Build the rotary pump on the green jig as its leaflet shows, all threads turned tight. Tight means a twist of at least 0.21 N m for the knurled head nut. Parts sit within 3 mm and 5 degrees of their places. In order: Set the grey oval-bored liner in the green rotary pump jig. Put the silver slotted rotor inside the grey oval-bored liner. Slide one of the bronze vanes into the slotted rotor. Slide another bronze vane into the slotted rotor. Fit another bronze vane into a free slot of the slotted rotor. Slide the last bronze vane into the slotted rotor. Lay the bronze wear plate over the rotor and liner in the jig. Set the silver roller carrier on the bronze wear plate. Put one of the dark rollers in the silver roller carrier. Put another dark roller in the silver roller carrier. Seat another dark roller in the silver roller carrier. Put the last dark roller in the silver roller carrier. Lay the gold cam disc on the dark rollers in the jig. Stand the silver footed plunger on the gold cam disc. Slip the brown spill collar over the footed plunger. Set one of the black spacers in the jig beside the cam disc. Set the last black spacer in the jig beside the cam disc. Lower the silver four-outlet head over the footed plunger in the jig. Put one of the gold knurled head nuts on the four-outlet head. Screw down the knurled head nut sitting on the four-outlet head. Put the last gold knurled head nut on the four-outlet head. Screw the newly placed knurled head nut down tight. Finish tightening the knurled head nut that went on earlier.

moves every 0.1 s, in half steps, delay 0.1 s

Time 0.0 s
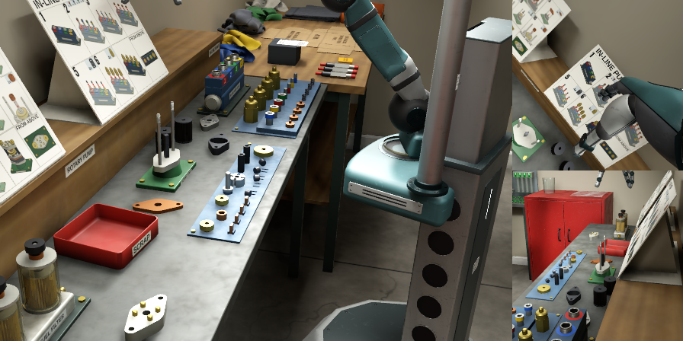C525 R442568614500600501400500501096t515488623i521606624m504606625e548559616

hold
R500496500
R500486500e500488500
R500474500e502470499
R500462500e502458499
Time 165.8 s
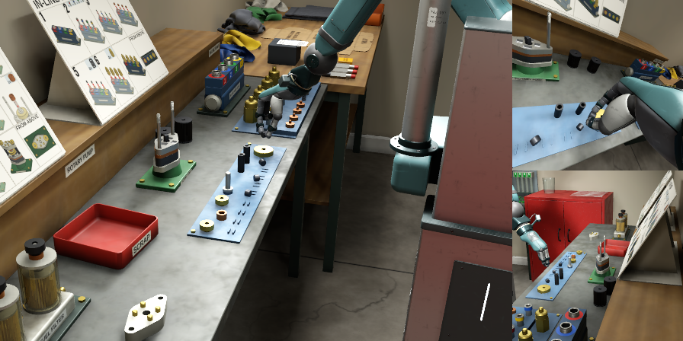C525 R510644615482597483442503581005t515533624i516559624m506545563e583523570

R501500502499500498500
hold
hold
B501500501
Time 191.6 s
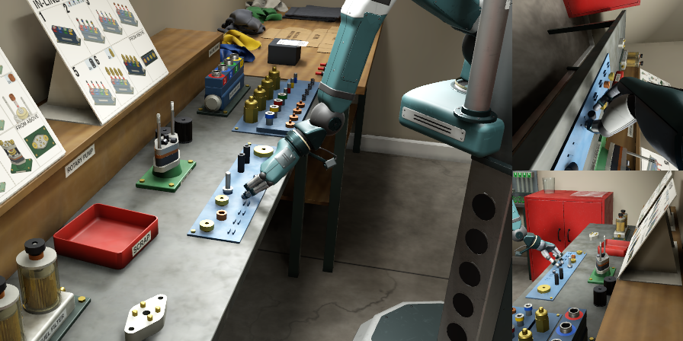C525 R501664570439573530457501410010t515529624i516565625m506544574e573540594

Rt500503500i500496500
Rt500503500i500496500
Rt500503500i500496500
Rt499500500i500499500
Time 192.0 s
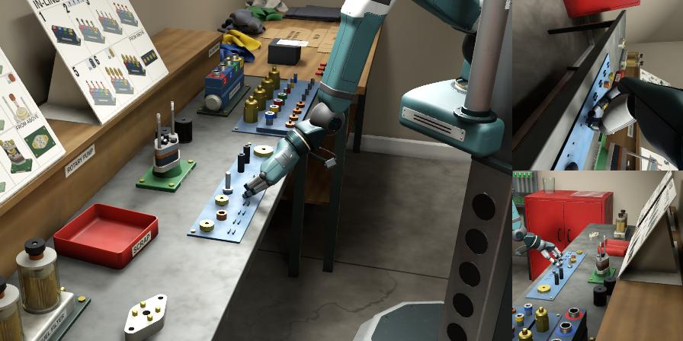C525 R501664570439573530457501410005t516532624i516561625m506544574e573540594

Rt500504499i500496499m500500499
Rt501507498i501493498m500500497
hold
Rt501508498i501492498m500500497
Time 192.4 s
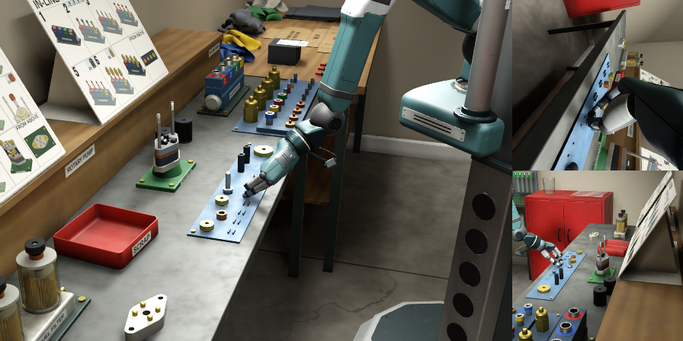C525 R501664570439573530457501410004t515533624i516560625m506544572e573540593

Rm500500497
Rm500500497
R500498500m500500497
R500494500
R500490500m500500497
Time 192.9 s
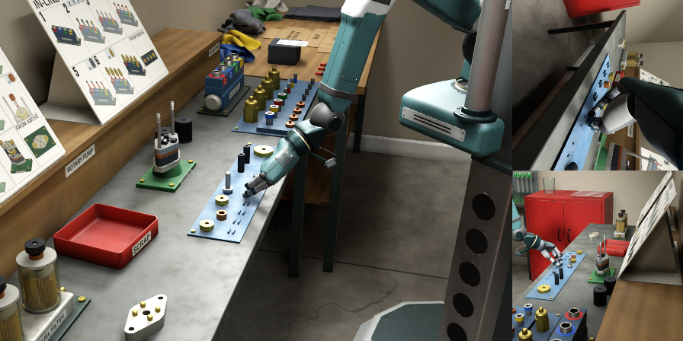C525 R501664570439573530457501410003t515533624i516560625m506544569e573540594

R502482499
R502470499m500500497
R502454501
R505438503m500501497
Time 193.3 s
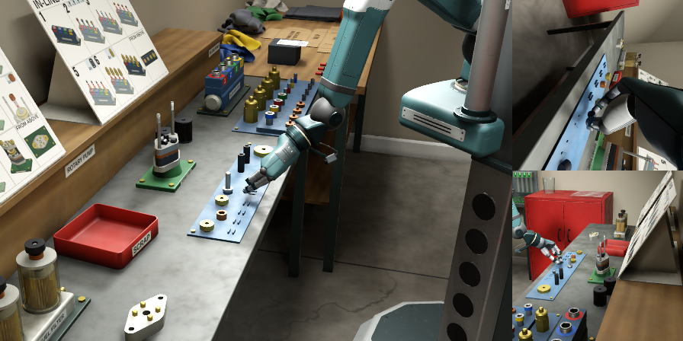C525 R501660569439573530457501410004t515533624i516560625m506544565e575537594

R511430503
R518426505
R527430507
R534440509498500501500
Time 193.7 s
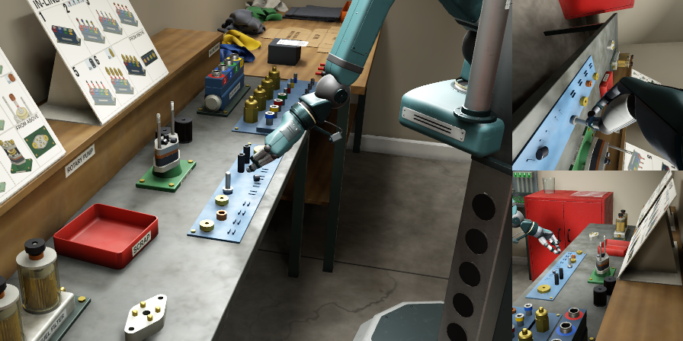C525 R503646570439573530457501410004t516533624i516560626m506545563e584527598

R533454507
R525466507
R514478506501500502500
hold
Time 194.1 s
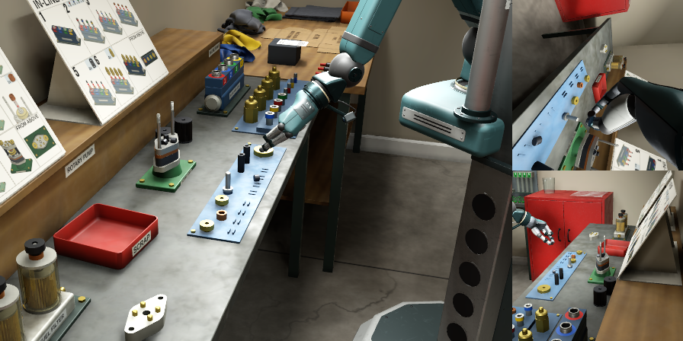C525 R510636571438573529458500409004t516533624i516560626m506545563e593519601

R502498499500500500500
R500500500
hold
B503500501
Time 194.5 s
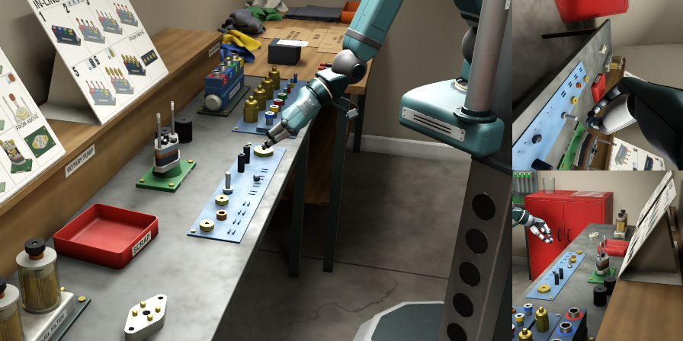C525 R511635572438573529458500409004t516533624i516560626m506545563e595518602

B510500504
B521500507
B532500510
B543500512
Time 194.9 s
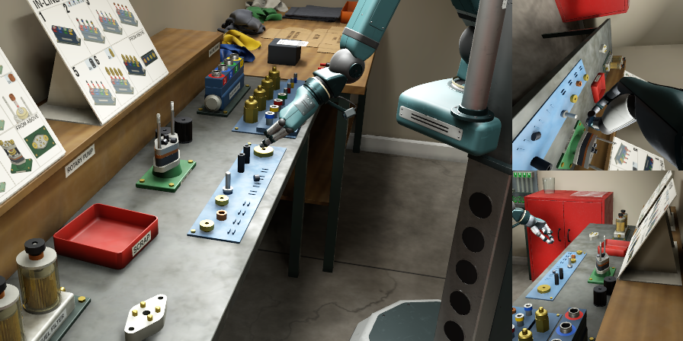C525 R509634574438573528458500409004t516533624i516560626m506545563e592518605

B552501515
B559501518
B564501519
B567501519
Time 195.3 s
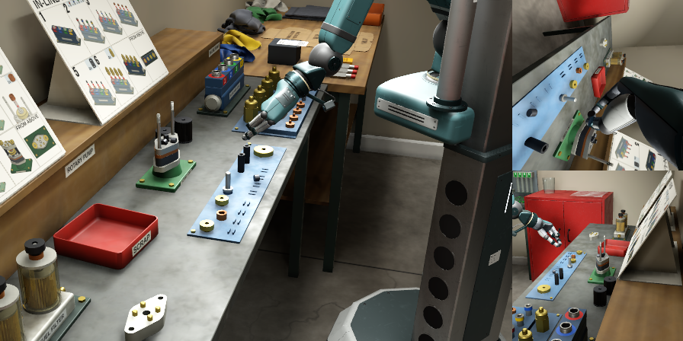C525 R500635583437573526462500408004t516533624i516560626m506545563e580518619

B568501520
B569501520
B566501519
B561501518
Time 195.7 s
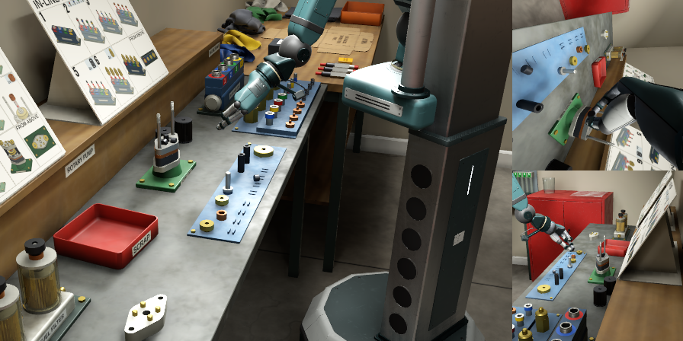C525 R482635599435573522468500405004t516533624i516560626m506545563e563518638

R502500499 B555501516
B547501513
B537501510
B527501507
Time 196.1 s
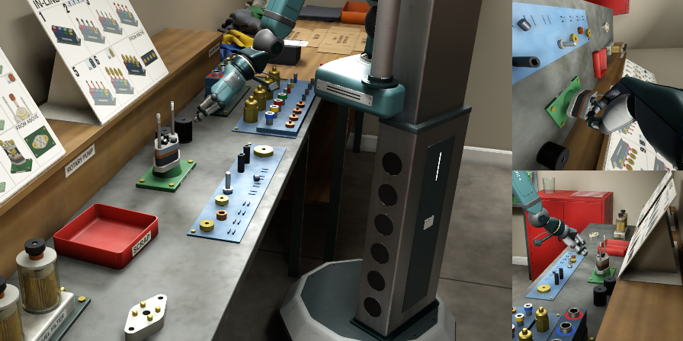C525 R469635611434573519472500404004t516533624i516560626m506545563e547518653

B516500504
hold
hold
hold
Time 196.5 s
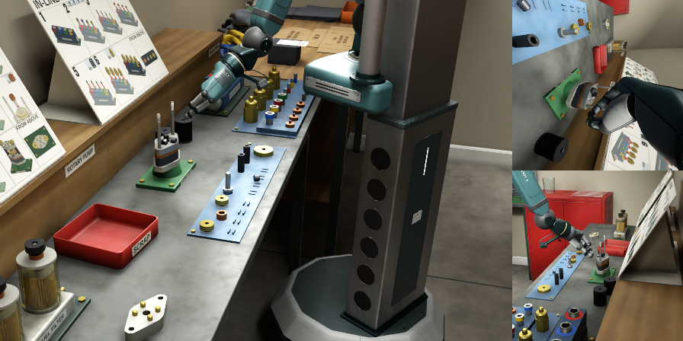C525 R464635615434573518474500403004t516533624i516560626m506545563e542518658

hold
hold
hold
R500482500
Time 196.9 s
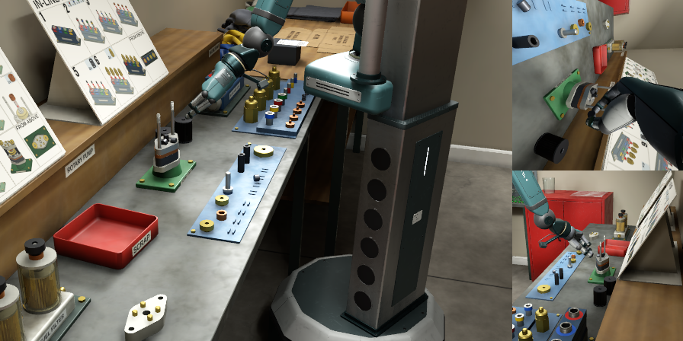C525 R464635614434573518474500404004t516533624i516560626m506545563e542518658

R500462500
R497440497
R493430491
R482428482500498500500
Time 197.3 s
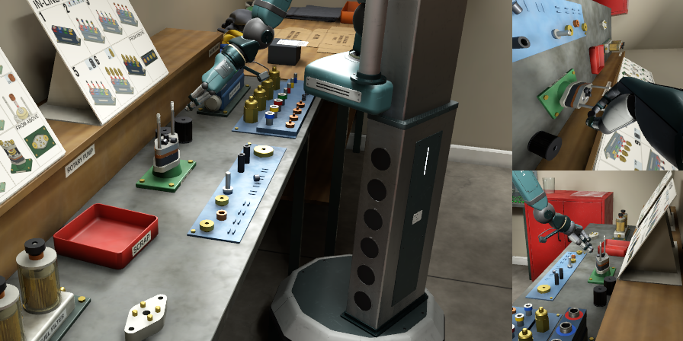C525 R464628614434573518474500403004t516533624i516560626m506545563e547515661

R473438470
R459464458502496499500
R452492449502496501500
R452520449502496501500
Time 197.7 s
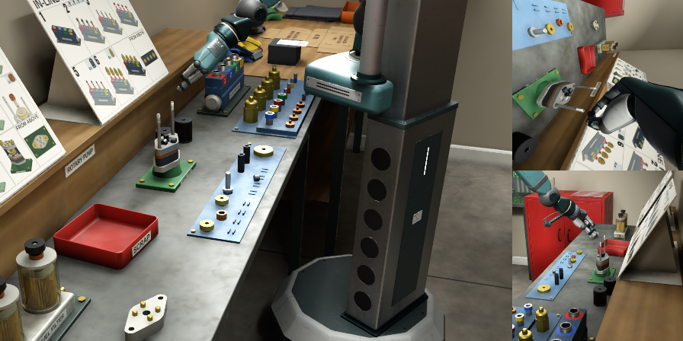C525 R459615608434573517475500403004t516533624i516560626m506545563e550512662

R458542454501496502500
R469560465
R480570474500498500500
R489572484
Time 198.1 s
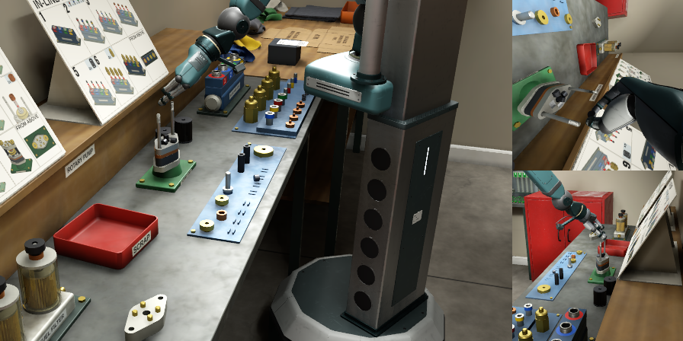C525 R450621599433572516478501402004t516533624i516560626m506545563e540520655

R495568491
R499554496
R502540499
R502520499
